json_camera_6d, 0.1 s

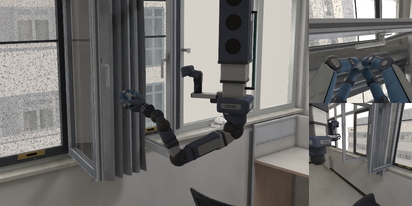R -168 -49 2531, -73 -47 50, 64 -72 26, 12, tips 0 -14 147, 14 0 146, 0 14 147, -14 0 146. Base. Camera 2049, -1 -98 -18
{"arm": {"position": [-0.168, -0.049, 2.531], "rotation": [-0.238, -0.515, -0.823, 0.643, -0.719, 0.264], "gripper": 0.012, "thumb": [0.000, -0.014, 0.147], "index": [0.014, 0.000, 0.146], "middle": [0.000, 0.014, 0.147], "ring": [-0.014, 0.000, 0.146]}, "base": [0.000, 0.000, 0.000]}

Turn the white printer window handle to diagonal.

{"arm": {"position": [-0.174, -0.054, 2.535], "rotation": [-0.238, -0.515, -0.824, 0.643, -0.719, 0.264], "gripper": 0.012, "thumb": [0.000, -0.014, 0.147], "index": [0.014, 0.000, 0.147], "middle": [0.000, 0.014, 0.147], "ring": [-0.014, 0.000, 0.147]}, "base": [0.000, 0.000, 0.000]}
